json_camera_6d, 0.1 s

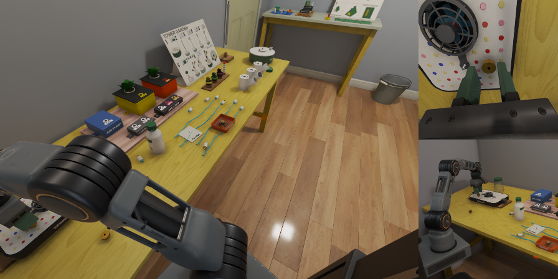R -499 215 509, -1 72 69, 91 30 -30, 30. Base. Camera 588, 0 -72 -69
{"arm": {"position": [-0.499, 0.215, 0.509], "rotation": [0.425, -0.627, 0.653, 0.905, 0.299, -0.303], "gripper": 0.030}, "base": [0.000, 0.000, 0.000]}

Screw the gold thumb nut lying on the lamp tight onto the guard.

{"arm": {"position": [-0.499, 0.218, 0.512], "rotation": [0.426, -0.627, 0.652, 0.905, 0.299, -0.304], "gripper": 0.030}, "base": [0.000, 0.000, 0.000]}
